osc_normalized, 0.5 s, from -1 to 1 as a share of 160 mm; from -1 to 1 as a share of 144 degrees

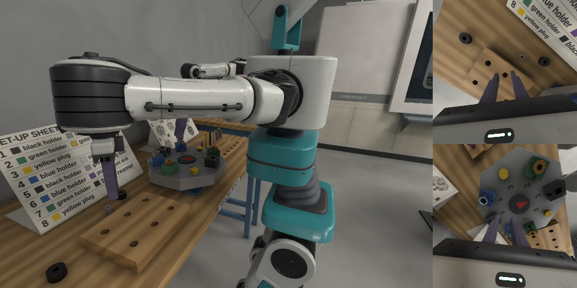R 472 -35 186, 14 18 -97, -81 59 0, 30. L 445 332 125, -1 0 -100, 73 -69 -1, 34. Base. Camera -45 691 472, 40 -85 -35, -90 -43 2

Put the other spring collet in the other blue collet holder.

[-0.267, -0.788, 0.014, -0.030, 0.020, 0.001, 0.53, 0.426, -0.149, -0.395, 0.000, 0.000, 0.000, 0.47, 0.000, 0.000, 0.000]
